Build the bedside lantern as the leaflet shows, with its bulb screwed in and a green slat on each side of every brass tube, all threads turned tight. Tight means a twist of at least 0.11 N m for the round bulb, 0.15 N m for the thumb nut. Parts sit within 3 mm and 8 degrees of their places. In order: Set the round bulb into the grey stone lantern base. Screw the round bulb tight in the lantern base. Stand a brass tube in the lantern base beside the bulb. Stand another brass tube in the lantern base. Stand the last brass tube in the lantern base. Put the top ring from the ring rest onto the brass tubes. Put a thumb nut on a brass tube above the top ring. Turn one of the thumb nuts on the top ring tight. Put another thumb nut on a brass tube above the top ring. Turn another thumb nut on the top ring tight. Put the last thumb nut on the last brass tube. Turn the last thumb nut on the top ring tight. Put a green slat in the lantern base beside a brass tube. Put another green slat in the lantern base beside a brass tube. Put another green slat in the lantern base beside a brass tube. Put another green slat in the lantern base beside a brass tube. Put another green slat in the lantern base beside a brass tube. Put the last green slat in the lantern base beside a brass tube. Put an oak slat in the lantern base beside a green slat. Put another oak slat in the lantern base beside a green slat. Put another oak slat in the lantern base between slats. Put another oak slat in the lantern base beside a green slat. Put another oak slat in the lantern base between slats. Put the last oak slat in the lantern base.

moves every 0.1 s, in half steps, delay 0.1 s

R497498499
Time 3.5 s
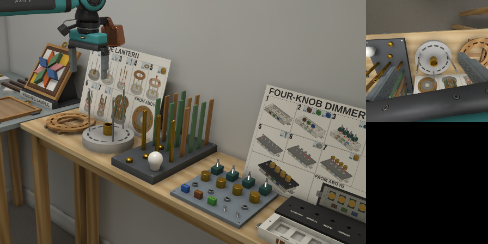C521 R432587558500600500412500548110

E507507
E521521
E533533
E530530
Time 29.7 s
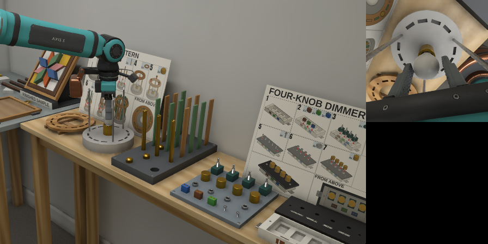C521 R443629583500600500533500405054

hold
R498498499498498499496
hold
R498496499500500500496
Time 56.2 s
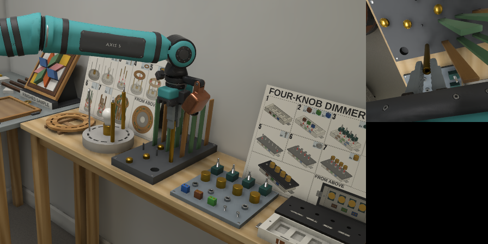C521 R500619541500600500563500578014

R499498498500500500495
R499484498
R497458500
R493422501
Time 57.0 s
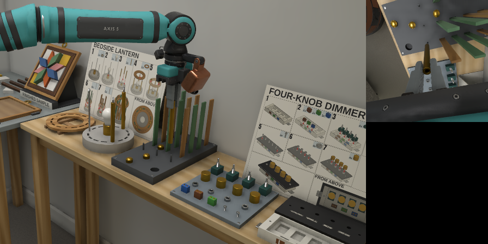C521 R496597543500600500563500578014

R418404545
R406420553
R398430559
R394442563
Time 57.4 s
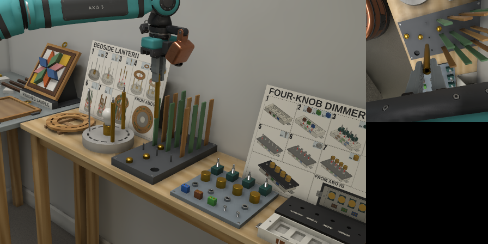C521 R481582552500600500563500578014

R389452564
R388460565
R386466566
R385472567
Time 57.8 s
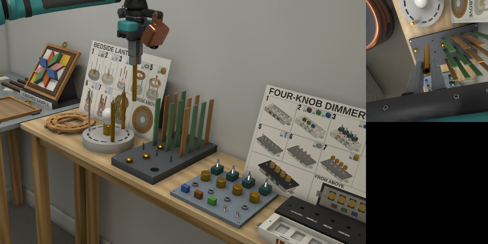C521 R462575564500600500563500578014

R382478567
R383482569
R383486569
R388492565
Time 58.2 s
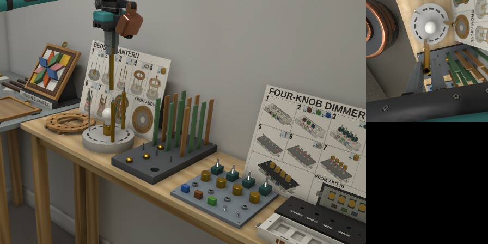C521 R442572576500600500563500578014

R394496560
R417506547
R447518530
R476520514
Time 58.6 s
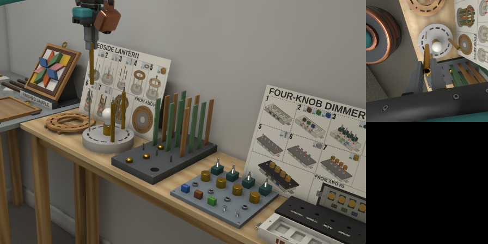C521 R427573585500600500563500578014

R491514505
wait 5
R499498498
hold
hold
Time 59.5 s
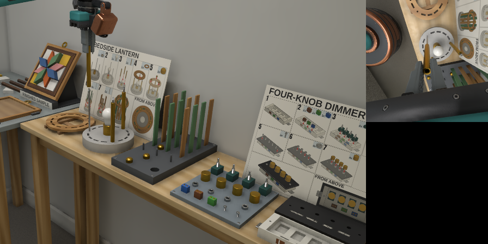C521 R426575585500600500563500578014

R497502500
R497508500
R497514500
R497516500
R497512500
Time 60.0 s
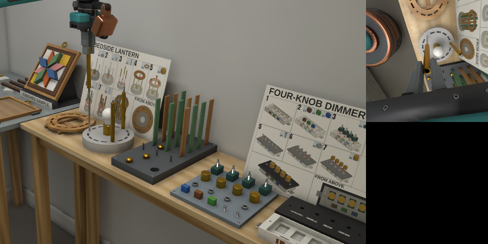C521 R426577585500600500563500578014

hold
hold
hold
R499530498
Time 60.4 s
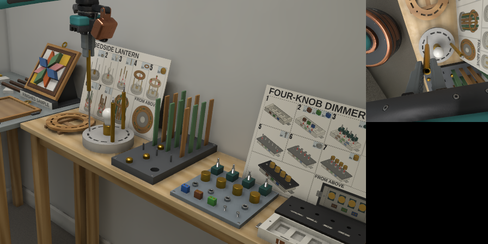C521 R426579586500600500563500578014

R500566497501500502500
R500592497
R499596498
R497594497
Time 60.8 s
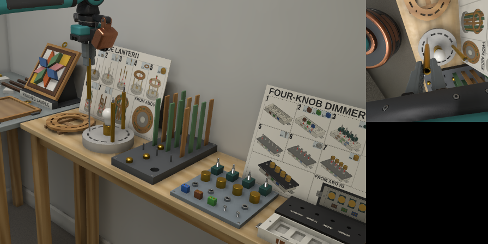C521 R426590586499600500563501578014

R496592498
R497592497
R499590498
R499574498
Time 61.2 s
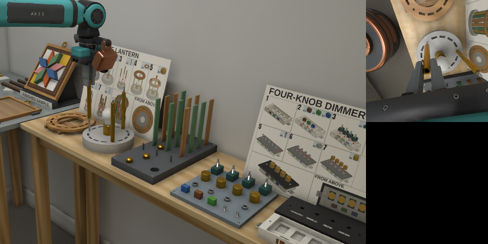C521 R426608585499600501563500578014

R499552498
R499528498
hold
hold
